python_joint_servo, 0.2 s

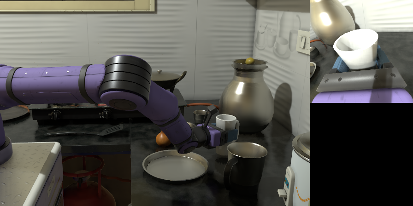R joints 116 80 51 96 -31 -49 144, 417 -853 97, 46 -89 -5, -89 -46 -1, 65. Camera -677 -515 541, 95 -7 -29, -7 -100 0
arm.servo_j([2.017, 1.395, 0.889, 1.667, -0.535, -0.854, 2.507])
arm.gripper.move(0.065)

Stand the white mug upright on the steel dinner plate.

arm.servo_j([1.991, 1.337, 0.886, 1.706, -0.459, -0.842, 2.458])
arm.gripper.move(0.050)
